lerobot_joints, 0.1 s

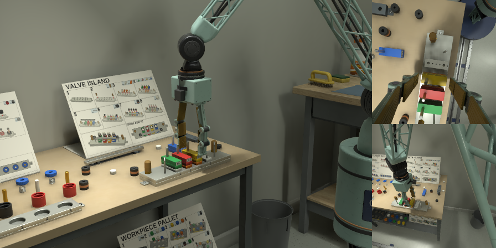R joints 72 29 112 0 39 144, 243 -653 83, 0 -1 -100, 59 81 -1, 92. Torso joints 21. Base. Camera 1758 -305 621, -93 -23 -28, -23 97 -2
{"j1.pos": 71.9, "j2.pos": 28.8, "j3.pos": 111.9, "j4.pos": -0.2, "j5.pos": 38.9, "j6.pos": 144.2, "grip.pos": 52, "t1.pos": 21.1, "forward.pos": 0.0, "left.pos": 0.0, "turn_left.pos": 0.0}

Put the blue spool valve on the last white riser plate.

{"j1.pos": 73.1, "j2.pos": 26.9, "j3.pos": 109.5, "j4.pos": -0.2, "j5.pos": 43.4, "j6.pos": 142.9, "grip.pos": 52, "t1.pos": 21.2, "forward.pos": 0.0, "left.pos": 0.0, "turn_left.pos": 0.0}
